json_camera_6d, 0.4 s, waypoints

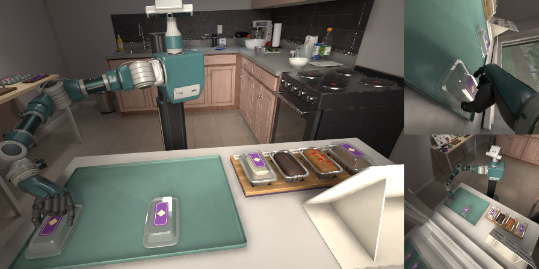R -413 247 580, 10 99 -8, 99 -10 6, 45, tips 15 6 124, 15 89 125, 6 44 72, -10 40 64, -21 39 57. Base. Camera 516, -4 -87 -49
{"arm": {"position": [-0.413, 0.247, 0.580], "rotation": [-0.053, 0.089, 0.995, 0.994, -0.095, 0.061], "gripper": 0.045, "thumb": [0.015, 0.006, 0.124], "index": [0.015, 0.089, 0.125], "middle": [0.006, 0.044, 0.072], "ring": [-0.010, 0.040, 0.064], "little": [-0.021, 0.039, 0.057]}, "base": [0.000, 0.000, 0.000]}

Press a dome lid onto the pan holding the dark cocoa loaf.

{"arm": {"position": [-0.411, 0.202, 0.556], "rotation": [-0.054, 0.089, 0.995, 0.994, -0.095, 0.062], "gripper": 0.029, "thumb": [0.015, 0.015, 0.124], "index": [0.016, 0.081, 0.125], "middle": [0.006, 0.044, 0.067], "ring": [-0.010, 0.040, 0.059], "little": [-0.020, 0.039, 0.055]}, "base": [0.000, 0.000, 0.000]}
